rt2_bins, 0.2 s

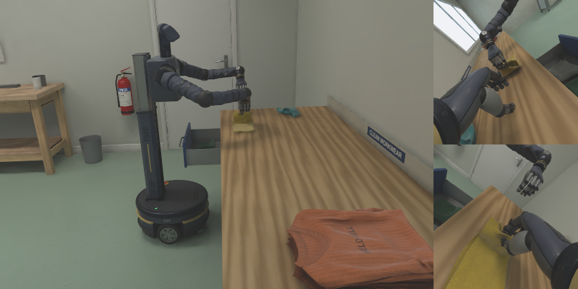R 529 -55 877, -1 24 -97, -2 97 24, 3, tips 16 43 121, 21 61 125, 4 60 125, -13 57 122, -28 59 109. L 516 192 938, 0 -27 -96, -3 96 -27, 45, tips 15 -17 124, 21 -77 125, 4 -77 125, -12 -78 121, -27 -80 109. Base. Camera 479 -2319 1490, -5 94 -34, 100 4 -4

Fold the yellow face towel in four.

0 129 117 139 146 127 128 255 128 128 128 128 128 128 128 128 128 128 128 128 128 128 128 128 120 128 128 128 128 135 128 128 128 128 128 128 128 128 128 128 128 128 128 128 128 128 128 128
